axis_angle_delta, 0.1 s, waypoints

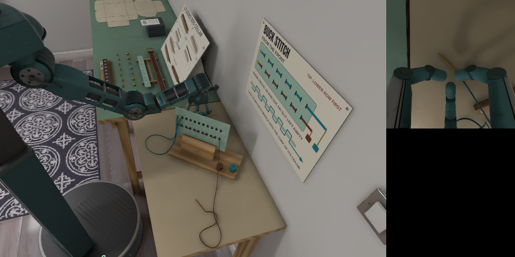R 550 -282 27, 0 -1 -100, -81 -58 0, 16, tips 0 -16 136, 14 8 137, -14 8 137. Base. Camera -194 -753 889, 56 37 -74, 59 -81 4

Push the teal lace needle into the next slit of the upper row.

position: -0.5 0.2 0.4; rotation: 0.03 -0.01 1.00 14.3; gripper: 1.7; thumb: 0.0 0.0 0.0; index: 0.1 0.0 0.0; middle: 0.1 0.0 0.0
base: 0.0 0.0 0.0
